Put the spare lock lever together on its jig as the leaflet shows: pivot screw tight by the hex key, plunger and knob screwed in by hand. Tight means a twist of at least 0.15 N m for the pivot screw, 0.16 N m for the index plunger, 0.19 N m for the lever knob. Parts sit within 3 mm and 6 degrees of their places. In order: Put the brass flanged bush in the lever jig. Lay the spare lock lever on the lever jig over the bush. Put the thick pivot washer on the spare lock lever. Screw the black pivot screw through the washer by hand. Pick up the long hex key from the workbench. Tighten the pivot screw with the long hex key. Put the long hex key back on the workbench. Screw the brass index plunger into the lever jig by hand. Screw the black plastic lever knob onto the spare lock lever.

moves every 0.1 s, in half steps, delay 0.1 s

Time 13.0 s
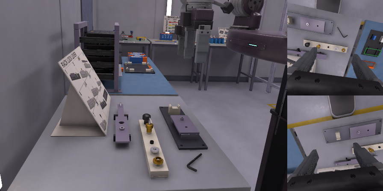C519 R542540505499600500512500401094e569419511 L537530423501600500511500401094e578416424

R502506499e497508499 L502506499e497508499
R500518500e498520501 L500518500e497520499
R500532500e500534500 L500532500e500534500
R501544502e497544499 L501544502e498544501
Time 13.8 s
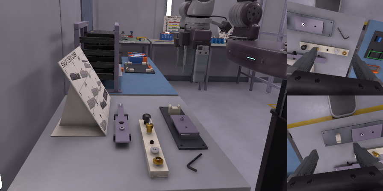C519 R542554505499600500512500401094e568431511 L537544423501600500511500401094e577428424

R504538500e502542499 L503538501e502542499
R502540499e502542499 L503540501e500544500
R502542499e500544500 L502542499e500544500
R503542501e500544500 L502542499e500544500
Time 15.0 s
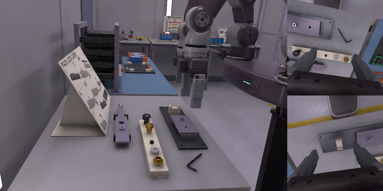C519 R543572505499600500512500401094e569450511 L538561422501600500511500401094e579448424

R491498522500490500500 L488514484500500500460
R480498545500480500500 L470530466500500500460
R469498564500474500500 L457542452500500500460
R465496573500470500500 L449546445499500503483
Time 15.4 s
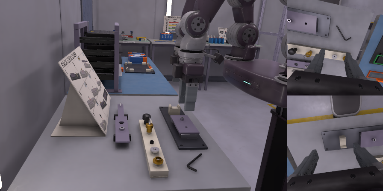C519 R539572513500600499524500403094e567451516 L532567417501600500511500401037e571453421

R463496578500466500500 L446550440499500503500
R464496580502466499500 L448552439
R464496580503466501500 L452556443
R464496576503468501500 L457560448
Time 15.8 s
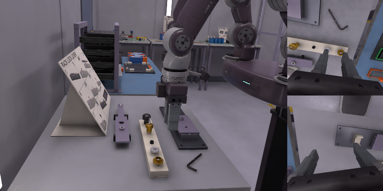C519 R532571528500600499544499410094e565452523 L521577406501600501511501401037e562461415

R471498563503472501500 L470556461
R477498549503478501500 L481548476
R490498529 L492528488
R499498512
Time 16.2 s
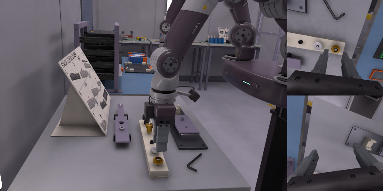C519 R526571540500600500560500420094e562454531 L515588399501600500511500401037e554474409

R504498503500500500500
hold
L502500499
L502502499
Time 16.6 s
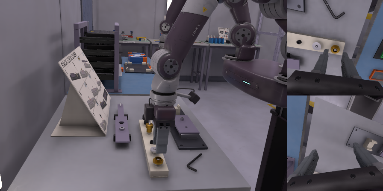C519 R526571541500600500560500420094e562455531 L515588399500600500511500401037e554474409

L502514499
L502528499
L502534499
L500530500
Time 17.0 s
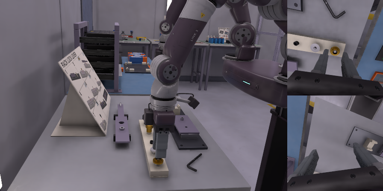C519 R526571541500600500560500420094e562455531 L515593399500600500511500401037e552476408

L502522499
L503514501
L503508501
L503504501
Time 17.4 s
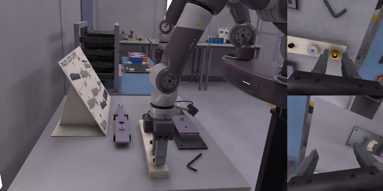C519 R526571541500600500560500420094e562455531 L515597399500600500511500401037e550480408

hold
L502500499
L502498499500500500464
hold
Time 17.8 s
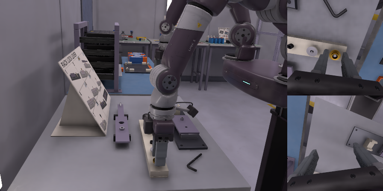C519 R526571541500600500560500420094e562455531 L515598399500600500511500401037e550481408

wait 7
L503498501
hold
hold
L502478499
L503456501
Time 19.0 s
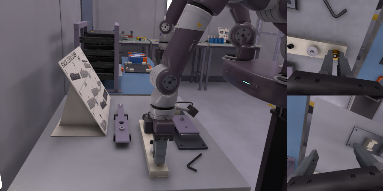C519 R526571541500600500560500420094e562455531 L515598399500600500511500401017e550480408

L506440508
L511434522500500500500
L520446550
L528464580
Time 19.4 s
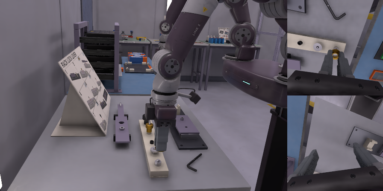C519 R526571541500600500560500420094e562455531 L516587401499600500511500401017e555472410

L532482598
L533492604
L536496605
L536498605
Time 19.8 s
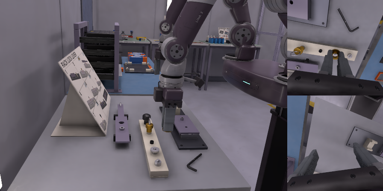C519 R526571541500600500560500420094e561455531 L522582419500600499511499401017e559465422

R502498499 L536498605
L535496603
L536496605
L536498605
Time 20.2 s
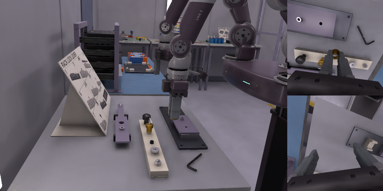C519 R526571541500600500560500420094e561455531 L530581441500600499511499401017e562462435

L535502603
L533508600
L528522580
L520530555
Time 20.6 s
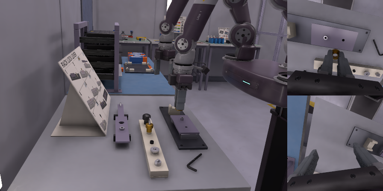C519 R526571541500600500560500420094e561455531 L538582464500600499511499401017e567464452

L511522528
L506510508
hold
hold
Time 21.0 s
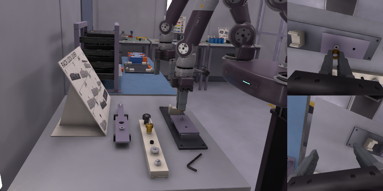C519 R526571541500600500560500420094e561455531 L540586470500600500511500401017e566466455

hold
L502498499
L504504498
L508518498
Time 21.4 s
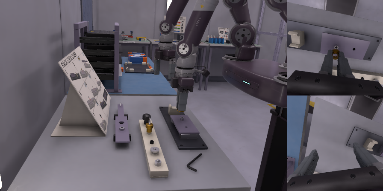C519 R526571541500600500560500420094e561455531 L540587470500600500511500401017e566466455

L512526497
L510526497
L508520498
L506514499
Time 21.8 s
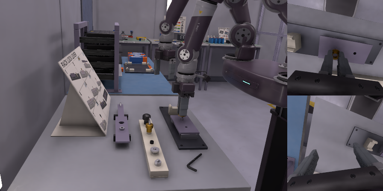C519 R526571541500600500560500420094e561455531 L542592469500600500511500401017e564469456

L504510498
L501508497
L501506497
hold
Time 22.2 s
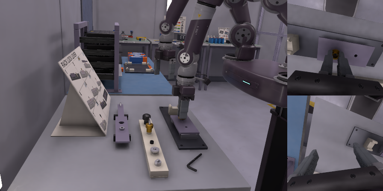C519 R526571541500600500560500420094e561455531 L542594469500600500511500401017e563471457

hold
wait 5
L503504496
L503508496
L503508496
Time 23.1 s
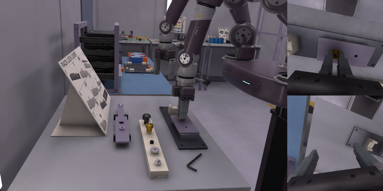C519 R526571541500600500560500420094e561455531 L542595469500600500511500401017e563472457

L503506496
hold
hold
hold
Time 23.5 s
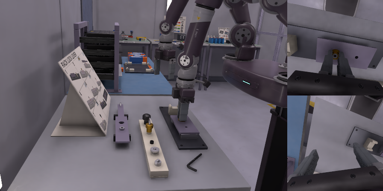C519 R526571541500600500560500420094e561455531 L542596469500600500511500401017e562473457

R488500470501490502476 L503500496500500500515
R471504441501480502500 L504498498
R458506418500472500500 L503482496
R452508410500468500500 L500464496500500500512
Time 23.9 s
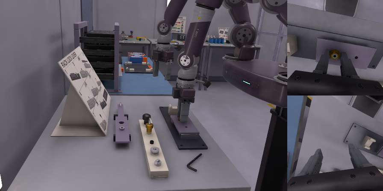C519 R521572533500600500567500426070e559455528 L542596469500600500511500401032e562473457

R449508405498466501500 L497446488
R451508404498464501500 L492438475
R451508404498464501500 L480448445
R450508402498466501500 L467466418
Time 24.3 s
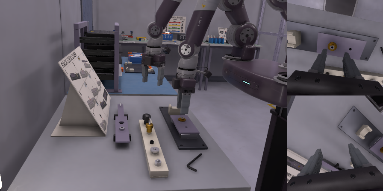C519 R510574514500600501584500445070e553460517 L540585465500600500511500401044e566465453

R449510400498466501500 L458482405
R447510401498466501500 L453492400
R448508403498466501500 L454496398
R449508405499466503500 L457496399
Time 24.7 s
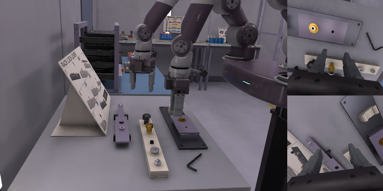C519 R498576494501600501594499467070e546468506 L531582446500600501511501401044e563463440

R451508404497466504500 L458496400
R451512404496466502500 L456498401
R453530409498464501500 L456504401
R460548419498464501500 L457516408
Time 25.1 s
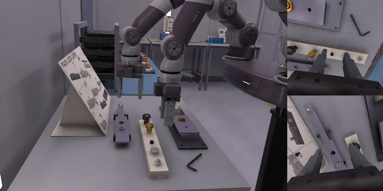C519 R487578474500600501600500492070e541479495 L521581425500600501511501401044e559465427

R473556440498470501500 L465532433
R483550461498478501500 L475542459
R493530481497488504500 L489530483
R500510496
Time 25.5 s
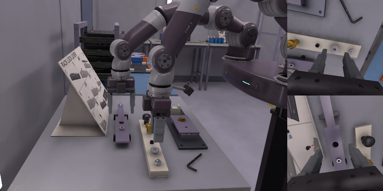C519 R481589462501600501599499511070e536496487 L514588413501600501511501401044e553472418

L503498501
hold
hold
hold
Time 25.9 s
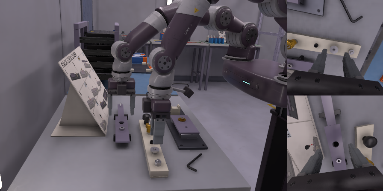C519 R481589462500600500599500512070e536497487 L514589413500600500511500401044e553473417

L499500503
L500498504
hold
hold
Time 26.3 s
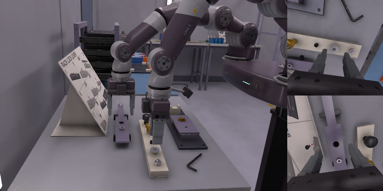C519 R481590462500600500599500512070e536497487 L513589413500600500511500401044e552474418

R501498502
hold
R502508504
R504526505
R506538504
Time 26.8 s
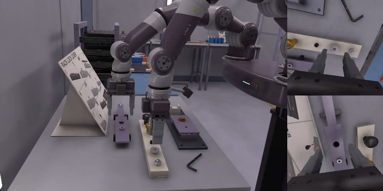C519 R481590462500600500599500512070e536498487 L513589413500600500511500401044e552474418

R504538505500500500500
R504530503
R504520503
R503512501
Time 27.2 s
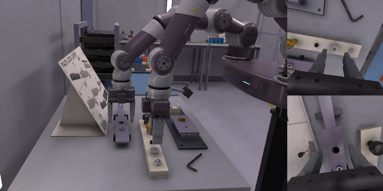C519 R482598463500600500599500512070e535503487 L513589413500600500511500401044e552474418

R503506501
hold
hold
R501498502
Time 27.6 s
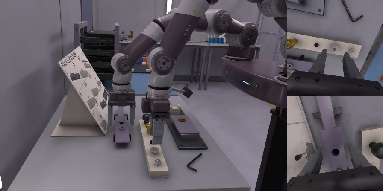C519 R482600463500600500599500512070e535504487 L513589413500600500511500401044e552474418

R501498502500500500460
R501498502500500500460
R503498501500500500460
R503498501500500500490
R503498501500500500490
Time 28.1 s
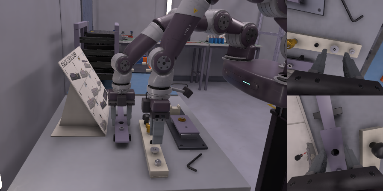C519 R482600463500600500599500512046e535505487 L513589413500600500511500401044e552474418

R503498501500500500490
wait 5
R503480501
R504458503
R505434502 L503498501
R517422503
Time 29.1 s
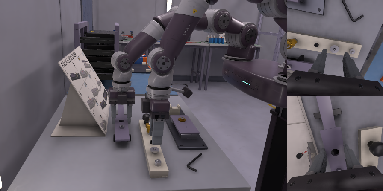C519 R482597463500600500599500512046e535502487 L513589413500600500511500401044e552474418

R538416504
R558420505
R580446505
R598474505
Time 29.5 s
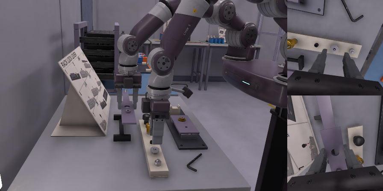C519 R489582463499600500599501512046e541485488 L513589413500600500511500401044e552474418

R606490508
R606494508
R605504506
R601516502
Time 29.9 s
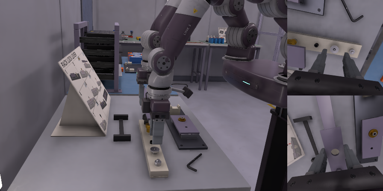C519 R510580464499600500599501512046e551471488 L513589413500600500511500401044e552474418

R582522500
R563520501
R534510501
hold
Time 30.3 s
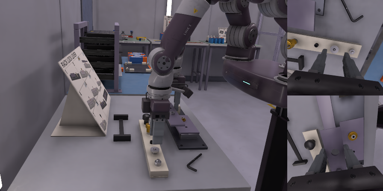C519 R527585463500600500599500512046e557469485 L513589413500600500511500401044e552474418

hold
hold
R520500510 L504514503
R539504521 L502530504
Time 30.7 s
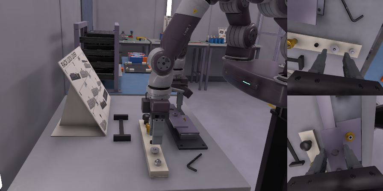C519 R528585463500600500599500512046e558469485 L513589413500600500511500401044e552474418

R553508527 L503534505
R557514530 L502528504
R542522522 L504522503
R521524512 L503516501
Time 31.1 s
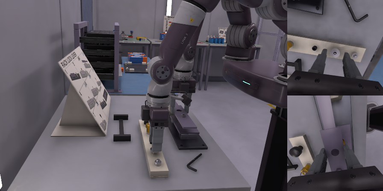C519 R538589468500600500599500512046e561467485 L513596413500600500511500401044e550479418

R506516504 L501510502
L501504502
hold
hold
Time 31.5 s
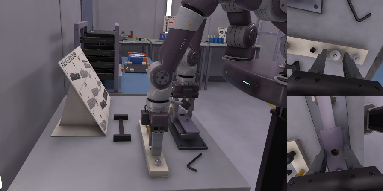C519 R540593469500600500599500512046e559470484 L513598414500600500511500401044e549481418

L503498501
L503498501500500500460
L503498501500500500460
L501498502498500501473
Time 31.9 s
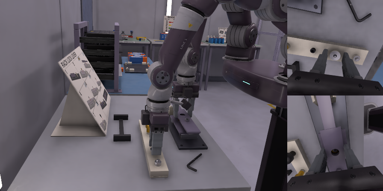C519 R540593469500600500599500512046e560470484 L513598414500600500511500401028e549481417

hold
L503498501
hold
hold
hold
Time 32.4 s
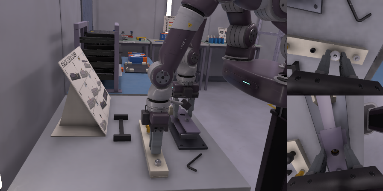C519 R540593469500600500599500512046e560470484 L513598413500600500511500401027e549481418

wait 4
R504494503 L504498503
hold
R503494501
hold
hold
R503502501
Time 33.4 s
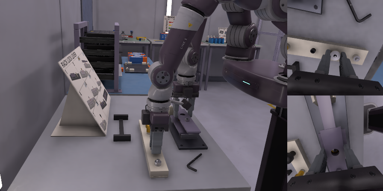C519 R540593469500600500599500512046e560470484 L514598414500600500511500401027e549481418

R500506500
R500508500
R501506502
R504506503
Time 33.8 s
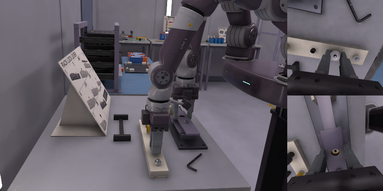C519 R540595469500600500599500512046e559472483 L513598414500600500511500401027e549481418

R503502501
R503498501
hold
hold
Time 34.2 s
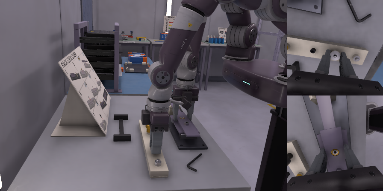C519 R540596469500600500599500512046e558473482 L513598414500600500511500401027e549481418

R501498502500500500514
hold
hold
hold
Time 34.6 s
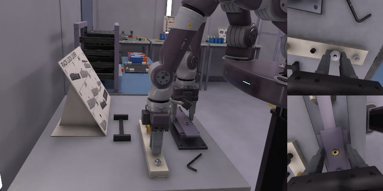C519 R540596469500600500599500512060e558473482 L514598414500600500511500401027e549481418

R503490501 L503488501
R503472501 L503470501
R499454507500494500468 L506452504
R495448518500484500500 L511436508
R486446531500472500500 L520436528
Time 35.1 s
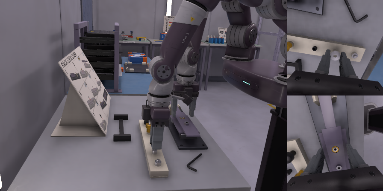C519 R540589470500600500599500515037e561466486 L514592414499600500511500401027e553474419

R479448544500466500500 L533446558
R471458554500462500500 L540464581
R464474562500462500500 L542482595502500499500
R457486568500462500500e491496527 L543492601e511480559
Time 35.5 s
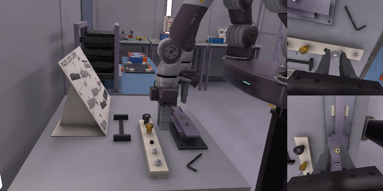C519 R536580478500600499593500536028e562461494 L520582424499600499511499401027e558466425

R454492569500460500500 L541496602
R452494570501460502500 L543496601
R455494571501462502500 L545498601
R456492570501462502500 L545500601
